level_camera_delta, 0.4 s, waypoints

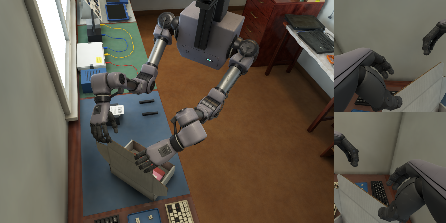R -163 851 608, 37 87 -34, -29 -24 -93, 49, tips 15 15 125, 23 79 125, 5 79 126, -14 80 122, -35 80 110. L -25 852 516, -46 87 20, 73 24 64, 50, tips 15 -14 125, 23 -79 125, 5 -79 125, -14 -80 122, -35 -80 109. Base. Camera 1989, 5 75 66, 100 -7 0

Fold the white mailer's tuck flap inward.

R500503501500500500496t500504500i500497500m500496500r500496500l500498500 L500503501500500500496t500496500i500503500m500504500r500503500l501504500 B500500500
